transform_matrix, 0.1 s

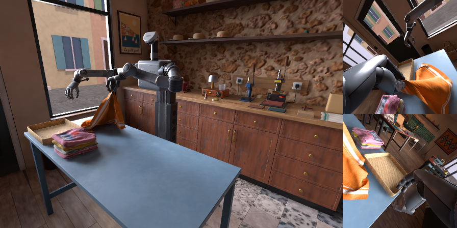R 516 -534 224, 2 1 -100, 94 33 2, 35, tips 17 21 123, 26 72 125, 6 73 124, -15 73 121. L 443 -64 331, 13 -23 -96, -45 85 -26, 2, tips 16 -36 123, 24 -52 125, 6 -56 125, -13 -48 121. Base. Camera 1209 1071 562, -76 -58 -30, -61 79 2
right matrix: -0.332 0.943 0.019 0.516 0.943 0.332 0.015 -0.534 0.007 0.023 -1.000 0.224; gripper: 0.035; thumb: 0.017 0.021 0.123; index: 0.026 0.072 0.125; middle: 0.006 0.073 0.124; ring: -0.015 0.073 0.121
left matrix: -0.885 -0.448 0.127 0.443 -0.465 0.854 -0.231 -0.064 -0.005 -0.264 -0.964 0.331; gripper: 0.002; thumb: 0.016 -0.036 0.123; index: 0.024 -0.052 0.125; middle: 0.006 -0.056 0.125; ring: -0.013 -0.048 0.121
base: 0.000 0.000 0.000

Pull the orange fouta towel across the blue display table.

right matrix: -0.332 0.943 0.019 0.515 0.943 0.332 0.014 -0.534 0.007 0.023 -1.000 0.224; thumb: 0.017 0.022 0.123; middle: 0.006 0.072 0.124
left matrix: -0.868 -0.472 0.153 0.448 -0.496 0.831 -0.252 -0.023 -0.008 -0.294 -0.956 0.355; gripper: 0.000; thumb: 0.022 -0.069 0.107; index: 0.022 -0.029 0.114; middle: 0.006 -0.044 0.119
